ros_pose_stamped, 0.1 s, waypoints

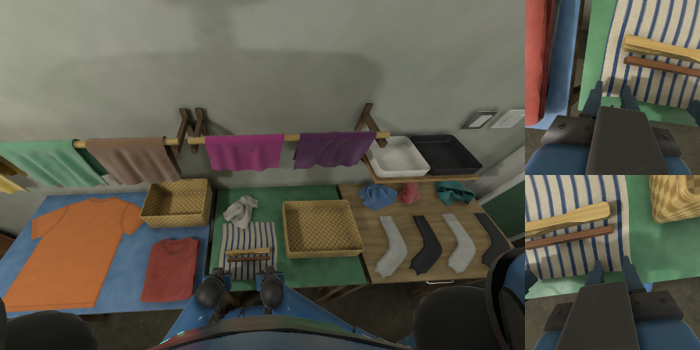R 293 -38 809, 42 1 -91, 0 -100 -1, 36. L 298 146 809, 42 -1 -91, 0 -100 1, 36. Base. Head -3 52. Camera 106 -4 1684, 62 -3 -78, -5 -100 0
right_pose: {position: {x: 0.2933, y: -0.0384, z: 0.8091}, orientation: {x: -0.976, y: 0.002, z: -0.216, w: 0.003}}
right_gripper: {position: 0.0360}
left_pose: {position: {x: 0.2984, y: 0.1459, z: 0.8089}, orientation: {x: 0.976, y: -0.001, z: 0.217, w: 0.003}}
left_gripper: {position: 0.0360}
base: {forward: 0.0000, left: 0.0000, turn_left: 0.000}
head: {pan: -0.053, tilt: 0.900}

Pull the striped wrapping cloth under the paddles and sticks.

right_pose: {position: {x: 0.2933, y: -0.0385, z: 0.8079}, orientation: {x: -0.976, y: 0.002, z: -0.216, w: 0.003}}
left_pose: {position: {x: 0.2985, y: 0.1458, z: 0.8076}, orientation: {x: 0.976, y: -0.001, z: 0.217, w: 0.003}}
base: {forward: 0.0002, left: 0.0000, turn_left: 0.000}
